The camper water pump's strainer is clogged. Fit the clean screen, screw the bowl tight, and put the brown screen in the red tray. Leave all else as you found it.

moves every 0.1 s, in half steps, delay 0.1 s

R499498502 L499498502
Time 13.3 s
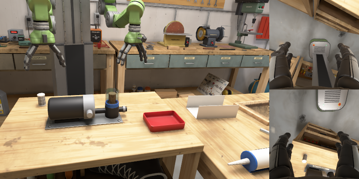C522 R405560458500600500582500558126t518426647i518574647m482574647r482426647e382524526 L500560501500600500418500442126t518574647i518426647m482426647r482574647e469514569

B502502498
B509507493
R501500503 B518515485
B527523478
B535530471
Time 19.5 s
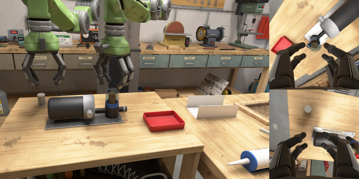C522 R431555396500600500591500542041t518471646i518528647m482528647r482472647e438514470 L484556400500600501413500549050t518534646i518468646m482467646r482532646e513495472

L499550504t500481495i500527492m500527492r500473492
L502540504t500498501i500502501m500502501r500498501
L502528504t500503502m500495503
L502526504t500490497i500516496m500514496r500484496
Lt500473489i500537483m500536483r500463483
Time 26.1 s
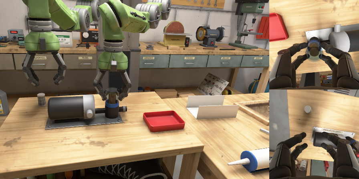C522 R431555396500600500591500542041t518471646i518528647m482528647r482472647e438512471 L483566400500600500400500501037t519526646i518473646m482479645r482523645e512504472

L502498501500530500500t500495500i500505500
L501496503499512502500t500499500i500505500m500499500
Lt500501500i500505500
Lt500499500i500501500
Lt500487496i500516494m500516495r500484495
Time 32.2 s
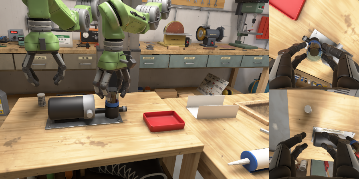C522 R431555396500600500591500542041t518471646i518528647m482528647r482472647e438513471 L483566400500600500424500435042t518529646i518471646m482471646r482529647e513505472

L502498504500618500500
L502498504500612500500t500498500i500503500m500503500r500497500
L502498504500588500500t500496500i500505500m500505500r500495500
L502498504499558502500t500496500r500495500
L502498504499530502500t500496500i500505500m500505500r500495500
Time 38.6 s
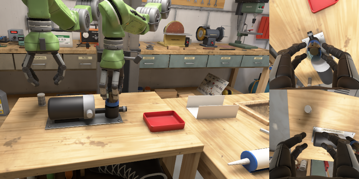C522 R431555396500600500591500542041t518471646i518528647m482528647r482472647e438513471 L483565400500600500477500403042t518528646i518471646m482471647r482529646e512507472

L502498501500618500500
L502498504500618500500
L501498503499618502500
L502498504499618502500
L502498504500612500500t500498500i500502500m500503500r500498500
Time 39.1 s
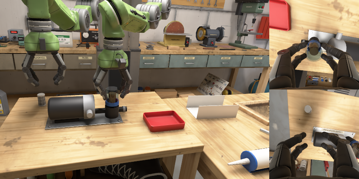C522 R431555396500600500591500542041t518471646i518528647m482528647r482472647e438513471 L483565400500600500404500471042t518528646i518471646m482471647r482529646e512504472

L503498502500588500500t500496500i500504500m500505500r500496500
L501498503500558500500t500496500m500505500
L501498503500530500500t500496500i500504500m500505500r500496500
Lt500496501i500504501m500505500r500496501
Lt500499501i500504501m500505500r500496501
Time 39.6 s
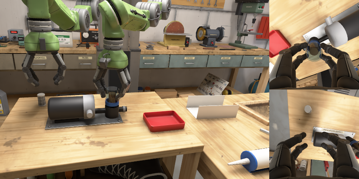C522 R431555396500600500591500542041t518471646i518528647m482528647r482472647e438513471 L483565400500600500404500528032t518524646i518476646m482476647r482524646e512502472

Lt500501500i500505500m500500499r500495500
Lt500492497i500510497m500511497r500490497
Lt500477491i500528487m500530487r500471487
Lt500466483i500544474m500545473r500456473
Lt500464480i500547469m500548468r500453469
hold
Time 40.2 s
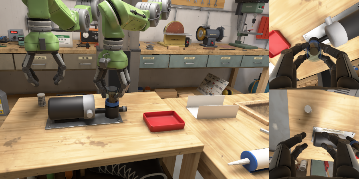C522 R431555396500600500591500542041t518471646i518528647m482528647r482472647e438513471 L483565400500600500404500528025t519520646i518479646m482480646r482520646e512502472

Li500546470m500547469r500455470
hold
hold
Re499502497 L502496501500454500500e499494497
L502496501500408500500
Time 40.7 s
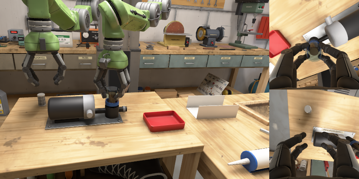C522 R431555396500600500591500542041t518471646i518528647m482528647r482472647e438513471 L483565400500600500403500526024t520519646i518479646m482480646r482519646e512502472

L502496501499384502500
L502496501497382501500
L502496501500382500500
L502496501500382500500
L502496501500382500500
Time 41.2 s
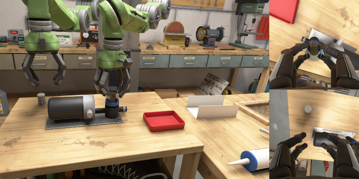C522 R431555396500600500591500542041t518471646i518528647m482528647r482472647e438513470 L483565400500600500426500432024t520519645i518479646m482480646r482519645e512505472

L503496502498382499500
L503496502500382500500
L503496502500382500500
L503496502500382500500
L503496502498382499500t498467482i501547470m501546470r501455471
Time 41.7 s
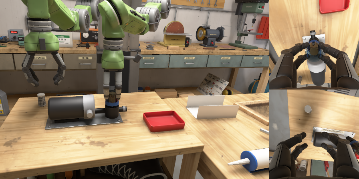C522 R431555396500600500591500542041t518471646i518528647m482528647r482472647e438513470 L483565400500600501521500402024t520519645i518479646m482480646r482519645e512507471

L503496502498382499500
L503496502498382499500
L502496504500382500500i501547470m501546470r501455471
L502496504500382500500i501547470m501546470r501455471
L502496504500382500500i501547470m501546470r501455471
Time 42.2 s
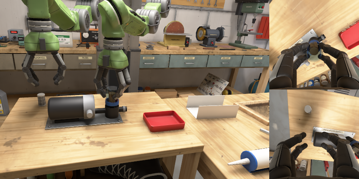C522 R431555396500600500591500542041t518471646i518528647m482528647r482472647e438513471 L483565400500600500595500469024t520519646i518479646m482480646r482519645e512509471

L502496504498382499500i501547470m501546470r501455471
L502496504498382499500i501547470m501546470r501455471
L502496504500382500500i501547470m501546470r501455471
L502494504500382500500i502547470m502546470r502455471
L502494504500382500500i502547470m502546470r502455471
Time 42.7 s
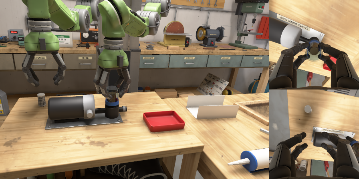C522 R431555396500600500591500542041t518471646i518528647m482528647r482472647e438513471 L483565400500600500575500566024t520519646i518479646m482480646r482519645e512511471

L501494503498382499500i502547469m502546470r502455471
L501492503500390500500i502547469m502546470r502455471
L501492503500428500500i502547470m502546470r502455471
Li502547470m502546470r502455471
Li502547469m502546470r502455471
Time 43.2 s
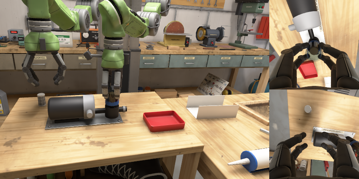C522 R431555396500600500591500542041t518471646i518528647m482528647r482472647e438513471 L483565400500600500501500600024t520520646i518479646m482481646r482519646e512511471

Li502547469m502546470r502455471
L502498504500500500500i502547469m502546470r502455471
Li502547469m502546470r502455471
Li502547469m502546470r502455471
Li502547469m502546470r502455471
Lt498471485i502542475m502541476r502460476
L501496503t499487495i501520493m501519493r501481493
L501494503500502500500t500501500i500500501m500500501r500500501
L501494503t500501500i500499500m500499500r500501500
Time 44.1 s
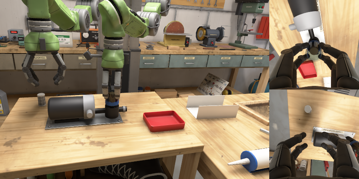C522 R431555396500600500591500542041t518471646i518528647m482528647r482472647e438513470 L483564400500600500501500600026t520521646i518479646m482480646r482521646e512512471

L501494503500504500500t500501499i500499499m500499499r500500499
L501496503500512500500t500501499i500499499m500499499r500500499
L501498503500524500500t500503500i500496500m500496500r500503500
L502498504500554500500t499506501i500494500m500493500r500505500
L502500504500586500500t499506501i500496500m500493500r500505499
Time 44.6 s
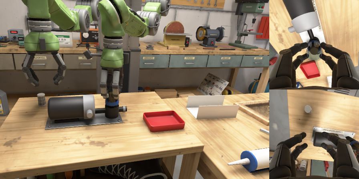C522 R431555396500600500591500542041t518471646i518528647m482528647r482472647e438513470 L483564400500600500514500599034t520525646i518475646m482476646r482525647e512511471

L502500504500606500500t499503500m500496500r500503499
L502500504500610500500t499501500r500501500
L502500504500610500500
L502500504500612500500
L502498501500612500500
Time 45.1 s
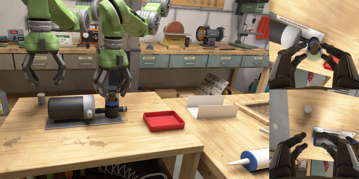C522 R431555396500600500591500542041t518471646i518528647m482528647r482472647e438513470 L483564400500600500587500548041t518529646i518472646m482471646r482529646e512511471

L502498501500612500500
L502498504500610500500
L502498504500610500500
L502498504500610500500
L501498503500612500500
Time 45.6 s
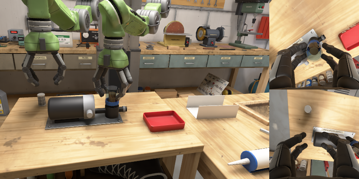C522 R431555396500600500591500542041t518471646i518528647m482528647r482472647e438513470 L483564400500600500589500454041t518529646i518472646m482471646r482529646e512510472

L501498503500612500500
L502498504500610500500
L502498504500610500500
L502498504500612500500
L502498504500612500500
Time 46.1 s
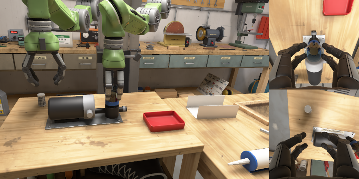C522 R431555396500600500591500542041t518471646i518528647m482528647r482472647e438513470 L483564400500600500511500401041t518529646i518472646m482471646r482529646e513508472

L501498503500612500500
L502498501500610500500
L502498504500610500500
L502498504500610500500
L502498504499610502500
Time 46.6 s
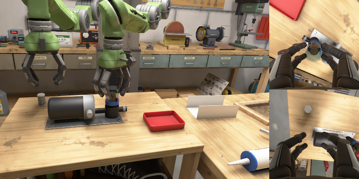C522 R431555396500600500591500542041t518471646i518528647m482528647r482472647e438513470 L483564400500600500424501435041t518529646i518472646m482471646r482529646e512505471

L501498503499612502500
L502498504500610500500t500499500i500501500m500501500r500499500
L501498503500590500500t500496500i500504500m500504500r500496500
L502498501500562500500
L502498504500534500500t500496500i500504500m500504500r500496500
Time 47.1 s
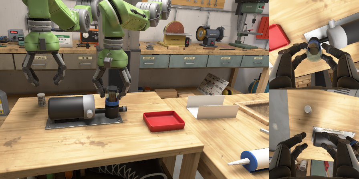C522 R431555396500600500591500542041t518471646i518528647m482528647r482472647e438513470 L483565400500600500402500518037t518527646i518474646m482473646r482527646e512502472

Lt500496500i500504500m500504500r500496500
L502498504t500496500i500504500m500504500r500496500
Lt500501500i500504500m500504500r500496500
Lt500497499i500505499m500505499r500495499
Lt500482493i500524490m500524490r500476490
L501498503500498500500t500472488i500536482m500536482r500463482
L501498503500464500500t500474489i500534483r500465482
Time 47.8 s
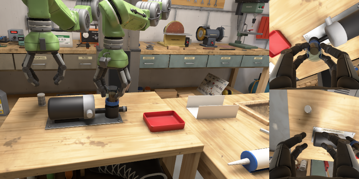C522 R431555396500600500591500542041t518471646i518528647m482528647r482472647e438513470 L483564400500600500404500528027t518522646i518479646m482479646r482522646e512502472

L501496503499418502500t500476489
L503496502497390501500r500467483
L503496502498384499500t499474487i500538479m500537479r500463479
L502496501500382500500t499471485i500542475m500541476r500459475
L502496501500382500500t499468482i500545471m500544472r500455471
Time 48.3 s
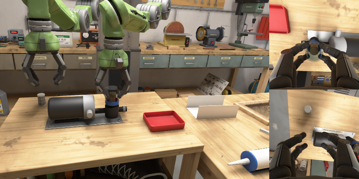C522 R431555396500600500591500542041t518471646i518528647m482528647r482472647e438513470 L483565400500600500408500462024t519520645i518480645m482480645r482520645e513504472

L502496501500382500500
L502496501500382500500
L502496504498382499500t498469483
L502496504498382499500
L502496504500382500500
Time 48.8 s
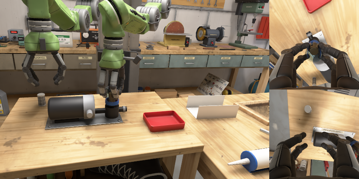C522 R431555396500600500591500542041t518471646i518528647m482528647r482472647e438513470 L483564400500600500486500401023t520519645i518480645m482480645r482520645e512507472

L502496504500382500500
L502496504498382499500
L502496504498382499500
L501498503500382500500
L501498503500382500500
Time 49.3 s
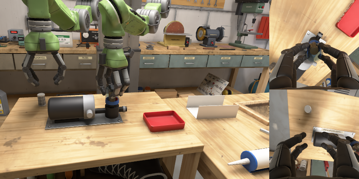C522 R431555396500600500591500542041t518471646i518528647m482528647r482472647e438513471 L483564400500600500578500438023t519519645i518480645m482480645r482520645e512509472

L501498503500382500500
L502498504500382500500
L503498502500382500500
L503496502500382500500
L501496503498382499500
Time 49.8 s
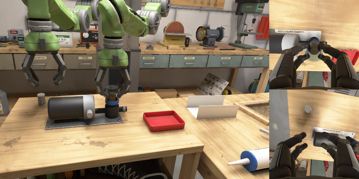C522 R431555396500600500591500542041t518471646i518528647m482528647r482472647e438513470 L483564400500600500593500537023t519519645i518480645m482480645r482520645e512510471

L502496504498382499500
L501494503499384502500
L502494504499386502500t498470484i501545471m501544472r501456472
L502496504500420500500i501545471m501544472r501456472
L502498504500464500500i501545471m501544472r501456472
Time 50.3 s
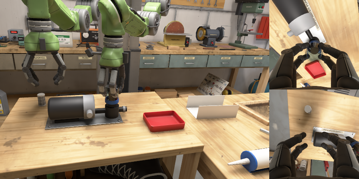C522 R431555396500600500591500542041t518471646i518528647m482528647r482472647e438513470 L483563400500600500517500599023t519519645i518480645m482480645r482520645e512511471

Li501545471m501544472r501456472
Lt498473487i501540476m501540477r501460477
Lt498479491i502533483m502533484r502467484
L501486503i502534482m502533483r502467483
L501472503i502534483m502533484r502467484
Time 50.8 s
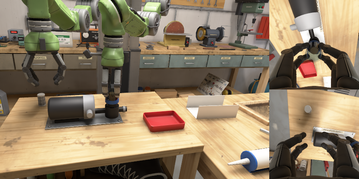C522 R431555396500600500591500542041t518471646i518528647m482528647r482472647e438513470 L483563400500600500501500600024t519519645i518480645m482480645r482520645e512511471

L503452502i502534482m502533483r502467483
L504440505i502534482m502533483r502467483
R512498503 L512442511t499476489i502536481m502535482r502465481
R527500503 L525456519t499473487i502540477m502539478r502461477
R548500503 L545474530t499470484i502543472m502543473r502457473
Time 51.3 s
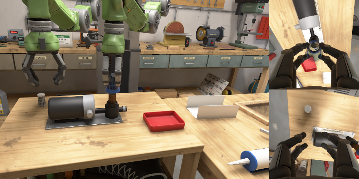C522 R432555396500600500591500542041t518471646i518528647m482528647r482472647e439513471 L484552400500600500501500600024t519520645i518480645m482480645r482520645e512509470

R565502503 L560488540t498469483i502545470m502544471r502455471
R584502503 L576498551i502545470m502544472r502455471
R599504503 L588500559i502545471m502544472r502455471
R605504505 L594500565i502545471m502544472r502456471
R606506506 L595500566i502545471m502544472r502456471
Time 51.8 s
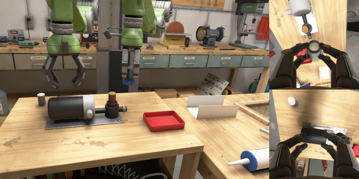C522 R449556396500600500591500542041t518471646i518528647m482528647r482472647e445514470 L500549410500600499501501600023t519519645i518480645m482480645r482520645e521515480

R606504503 L594500565i502545471m502544472r502456471
R603506504 L595500563i502545471m502544472r502456472
R593504502 L595500563i502545471m502544472r502456472
R580504503 L595500563i502545471m502544472r502456472
R558502503 L595502563i502545471m502544472r502456471
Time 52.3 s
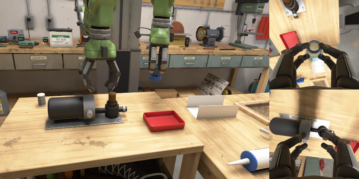C522 R476558396499600500591500542041t518471646i518528647m482528647r482472647e454516467 L523549426499600499501501600023t519519645i518480645m482480645r482520645e533515498

R538500504 L593502562i502545471m502544472r502456471
R521498504 L584500558i502545471m502544472r502456472
R508498503 L572500551i502545471m502544472r502456472
L555502539i502545471m502544472r502456471
L540502527i502545471m502544472r502456471
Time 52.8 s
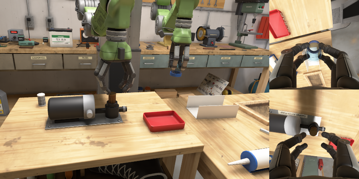C522 R485558397500600500591500542041t518471646i518528647m482528647r482472647e458516466 L546549440499600499501501600023t519519645i518480645m482480645r482520645e539514512

L522500514t498471485i502544472m502543473r502457473
Lt498476489i503537479m503536480r503464480
Lt498479491i503534482m503533483r503467483
L498500503i503534483m503533484r503467483
Li503534483m503533484r503467483
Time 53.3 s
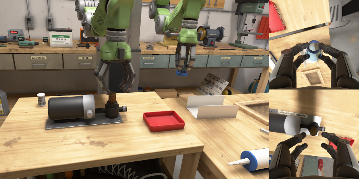C522 R485558396500600500591500542041t518471646i518528647m482528647r482472647e458516466 L551549444500600500501500600024t519520645i518480645m482480645r482520645e540514515

Li503534483m503533484r503467483
Li503534483m503533484r503467483
R496500502 L499500502i503534483m503533484r503467483
Li503534483m503533484r503467483
L498500503i503534483m503533484r503467483
R499498502 Li503534483m503533484r503467483
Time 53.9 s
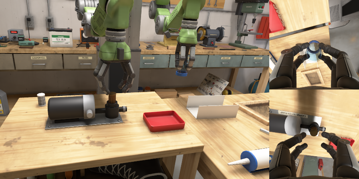C522 R485558396500600500591500542041t518471646i518528647m482528647r482472647e458516466 L551549444500600500501500600024t519520645i518480645m482480645r482520645e540514515

Li503534483m503533484r503467483
R499502502i500499500m500499500r500501500 L499498502i503534483m503533484r503467483
R500510500t500504500i500494499m500494499r500506499 Li503534483m503533484r503467483
R501522498t500501500i500499500m500499500r500501500 Li503534483m503533484r503467483
R501532498t500501500i500497500m500497500r500503500 Li503534483m503533484r503467483
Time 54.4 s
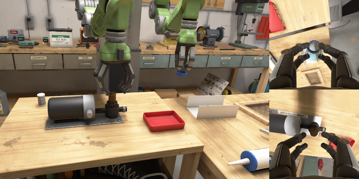C522 R485559396500600500591500542039t518472646i518527647m482527647r482473647e458516466 L551549444500600500501500600024t519520645i518480645m482480645r482520645e540514515

R500536500t500505499i500493498m500493498r500507498 Li503534483m503533484r503467483
R499530502t500504500i500496500m500496500r500504500 Li503534483m503533484r503467483
R499520504t500505500i500496500m500496500r500504500 Li503534483m503533484r503467483
R499510504t500503501i500498501m500498501r500503501 Li503534483m503533484r503467483
Rt500504501i500496501m500496501r500504501 Li503534483m503533484r503467483
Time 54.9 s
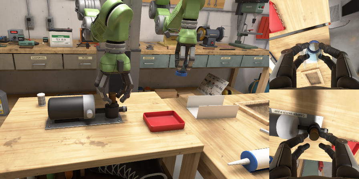C522 R485567396500600500591500542028t518477646i518521646m482521646r482479646e458520466 L551549444500600500501500600024t519520645i518480645m482480645r482520645e540514515

R499498502t500504500 Li503534483m503533484r503467483
Rt500503499i500496499m500496499r500504499 Li503534483m503533484r503467483
Rt500506497i500491496m500492496r500508496 Li503534483m504533484r503467483
Rt500509496i500486494m500488495r500512495 Li503534483m504533484r504467483
R499494502m500491496 Li504534483m504533484r504467483
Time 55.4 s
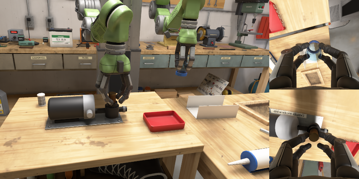C522 R485567396500600500591500542022t518481646i518518647m482515645r482485645e458520467 L551549444500600500501500600024t519520645i518480645m482480645r482520645e540514515

R499480502t500509497m500494498 Li504534483m504533484r504467483
R502466501i500487496 Li504534483m504533484r504467483
R512456501m500498500 Li504534483m504533484r504467483
R524460499 Li504534483m504533484r504467483
R541476496 Li504534483m504533484r504467483
